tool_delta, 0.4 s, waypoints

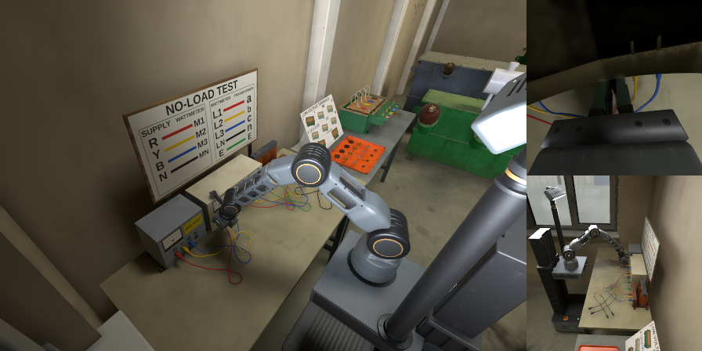R -154 811 695, -30 93 22, 61 1 79, 11. Base. Camera 872, 1 62 78, 100 -2 0

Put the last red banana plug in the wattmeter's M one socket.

R510500504500500500489
